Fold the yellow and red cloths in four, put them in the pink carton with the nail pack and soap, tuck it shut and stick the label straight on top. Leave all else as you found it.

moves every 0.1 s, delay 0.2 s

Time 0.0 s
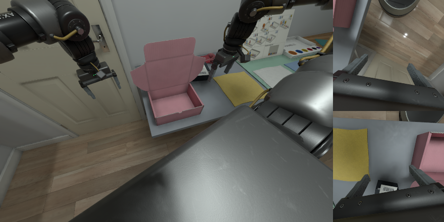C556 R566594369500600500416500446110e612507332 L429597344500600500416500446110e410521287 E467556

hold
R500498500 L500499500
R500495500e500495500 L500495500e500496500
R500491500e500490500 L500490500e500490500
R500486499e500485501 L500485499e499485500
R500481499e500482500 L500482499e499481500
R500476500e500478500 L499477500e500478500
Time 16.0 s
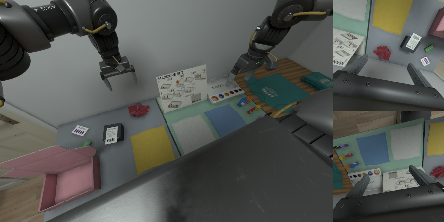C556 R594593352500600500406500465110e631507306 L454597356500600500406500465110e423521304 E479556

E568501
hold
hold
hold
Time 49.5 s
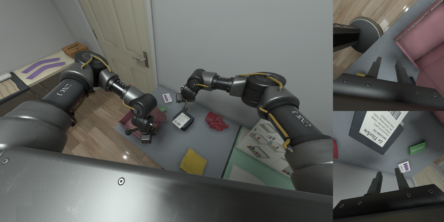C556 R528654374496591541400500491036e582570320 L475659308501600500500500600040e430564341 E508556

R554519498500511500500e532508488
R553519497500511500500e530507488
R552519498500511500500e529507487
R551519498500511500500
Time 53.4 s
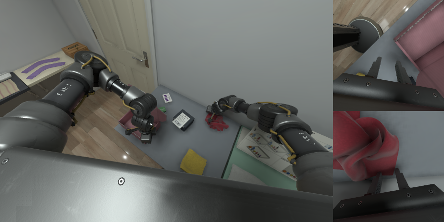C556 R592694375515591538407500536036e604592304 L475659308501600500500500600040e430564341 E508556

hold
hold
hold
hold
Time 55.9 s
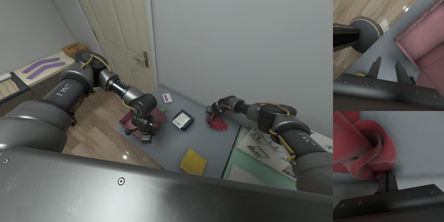C556 R592694376515591539407500536002e604592304 L475659308501600500500500600040e430564341 E508556

hold
R498481497498488501500
R496459494496475501500
R496445494495469501500e538452499
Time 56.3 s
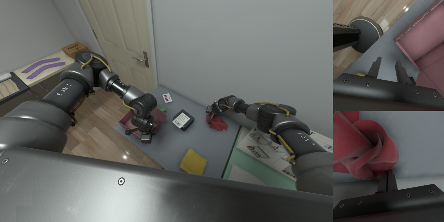C556 R592694375515591538406500535002e604592304 L475659308501600500500500600040e430564341 E508556

R493445491494468500500
R488445490494467500500
R482447489493467500500
R476452489494468499500
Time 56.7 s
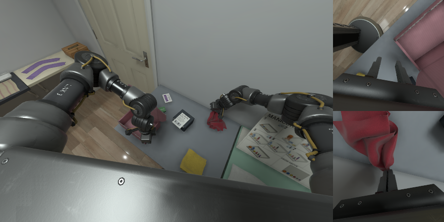C556 R589673372499594535400501493002e616577304 L475659308501600500500500600040e430564341 E508556

R472454489494467497500e498460508
R468458487495467497500e492462511
R464457486495466497500
R462459485495467496500
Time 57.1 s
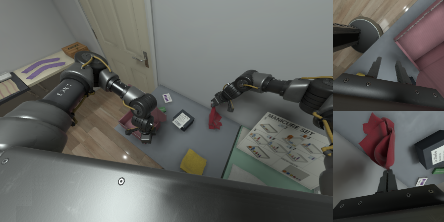C556 R582657368488596526410501456002e620562305 L475659308501600500500500600040e430564340 E508556

R461459486495467496500
R461460486496468495500
R462460486497468495500
R462459485498467495500
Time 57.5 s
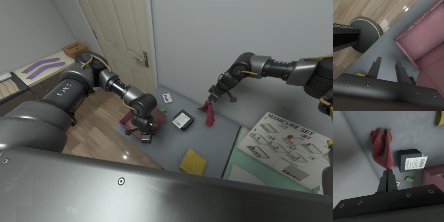C556 R567640363484598513439501421002e614548310 L475659308501600500500500600040e430564341 E508556

R464460485498468495500e467463510
R466461485498468495500
R469462484498468494500
R470459481499468494500
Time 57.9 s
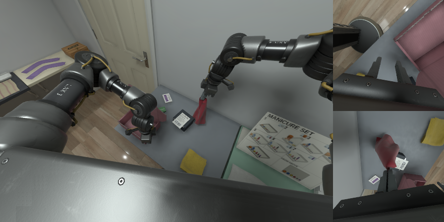C556 R550623356488599503485501401002e603535314 L475659308501600500500500600040e430564341 E508556

R472455478501469495500
R476453475501469495500
R481457475501471495500e479460489
R489473484501481496500
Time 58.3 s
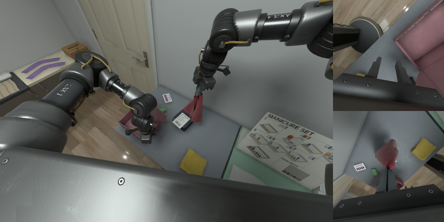C556 R539606348496600500529501404002e591520315 L475659308501600500500500600040e430564340 E508556

R495489493
R500499500499498500500
R501501502
hold
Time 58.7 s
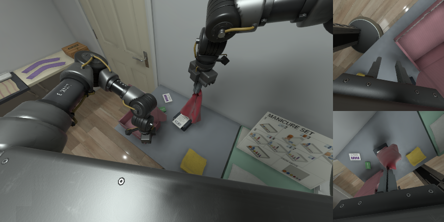C556 R535596343500600501550500413002e586508312 L475659308501600500500500600040e431564341 E508556

hold
hold
hold
R499499499
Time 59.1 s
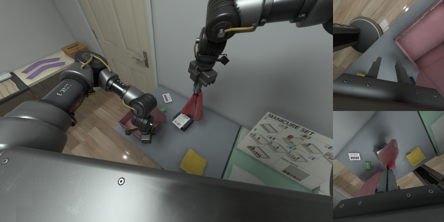C556 R535596343500600500550500413002e585508312 L475659308501600500500500600040e430564340 E508556

hold
hold
R500500499
hold
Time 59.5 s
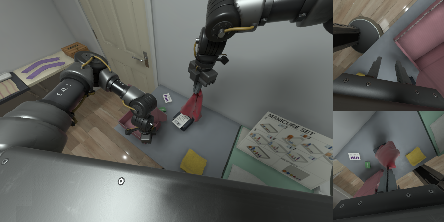C556 R534596343500600500550500413002e585508312 L475659308501600500500500600040e430564340 E508556

hold
hold
hold
B499500496
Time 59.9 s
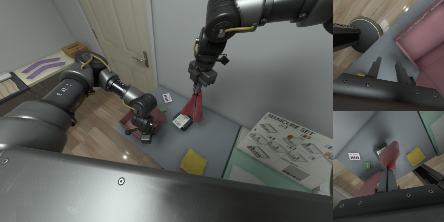C556 R534596342500600500550500413002e585508312 L475659308501600500500500600040e430564341 E508556

B498500485
B496500469
R502499499 B494500454
R504499498 L503499499 B492500441
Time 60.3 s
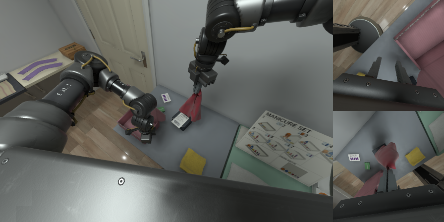C556 R535596342500600500550500413002e585508313 L476659308501600500500500600040e430564340 E508556

B490501431
R502500498 B490501427
B490501429
R499500500500501500500 L499500500 B490501432
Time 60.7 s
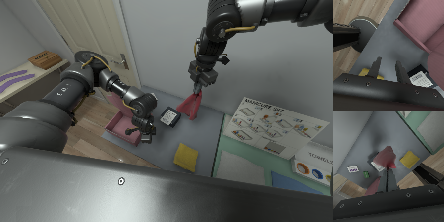C556 R535596342500600500550500413002e583508314 L475659308501600500500500600040e427564339 E508556

B491500440
B493500451
B495500466
R498500501 B498500481
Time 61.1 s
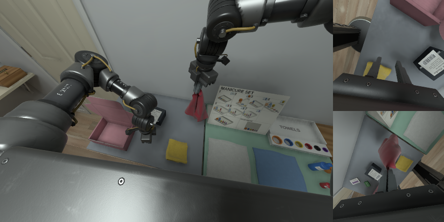C556 R535596342500600500549500413002e584508314 L475658308500600500500500600040e428564340 E508556

L498500500
R496500501
hold
hold
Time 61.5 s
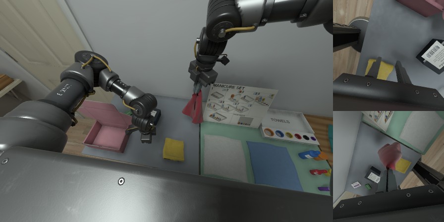C556 R534596343499600500549500413002e585508312 L475658308500600500500500600040e430564341 E508556

hold
L501500499
R501500500
hold
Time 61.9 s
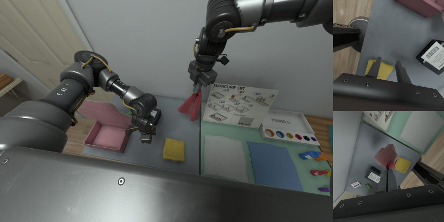C556 R534596342500600500549500413002e585508312 L475658308501600500500500600040e430564341 E508556

hold
hold
hold
hold
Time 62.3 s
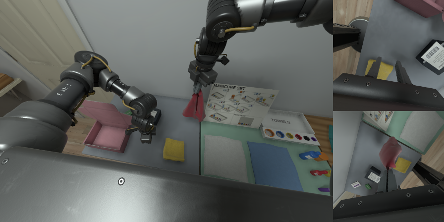C556 R534596342500600500549500413002e586508312 L475659308501600500500500600040e430564340 E508556

hold
hold
hold
R482499498500499500500 L508500504504496486486
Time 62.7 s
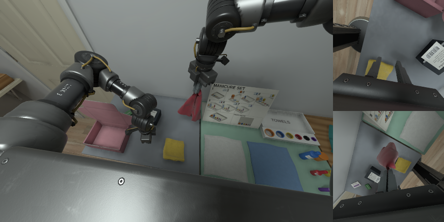C556 R534596343500600500549500413002e585508312 L475659308501600500500500600040e430564341 E508556

R467498497 L516499507507492473500
R470499497 L517498509509489465500
R483499499 L515497510510489464500
L515495511511489465500
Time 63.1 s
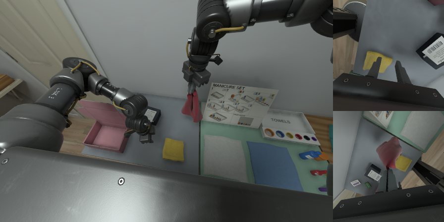C556 R526596342499600500550500414002e579509313 L479658310523597506492496600031e417568338 E508556

L516493512511489467500
L516492513511489466500e439552417
L514491515511488465500
L511491516512487464500
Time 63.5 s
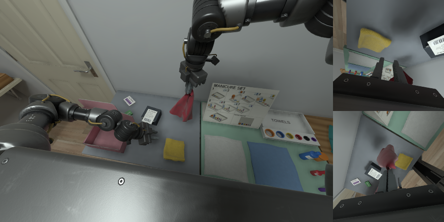C556 R525595342500600500550500413002e578509314 L487657313561576523475491596026e384590314 E508556

L509491515512487464500
R500500500 L509491514512488464500
L510490512512488465500
L507493507509491475500
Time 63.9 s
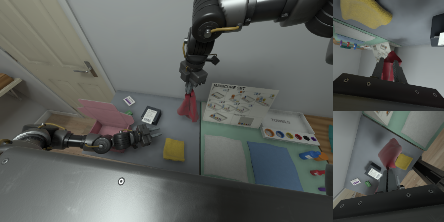C556 R525595342500600500550500414002e578509314 L492654319583536543456494590026e374606290 E508556

L503496502505496488500
hold
hold
hold
